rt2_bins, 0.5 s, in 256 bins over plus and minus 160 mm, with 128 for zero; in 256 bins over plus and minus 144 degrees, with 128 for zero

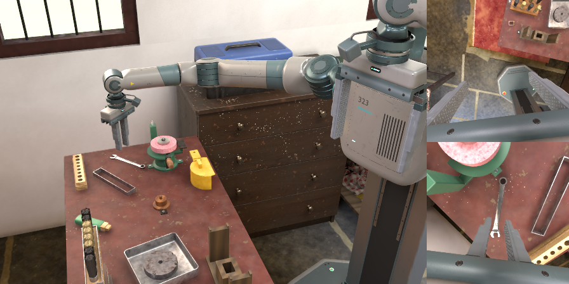R 524 -787 76, 0 0 -100, 93 36 0, 28. L 501 202 546, 0 0 -100, 0 -100 0, 128. Base. Camera 1123 571 972, -51 -68 -52, -79 61 -1

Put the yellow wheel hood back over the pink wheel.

0 99 178 172 128 128 119 194 128 128 128 128 128 128 0 128 128 128
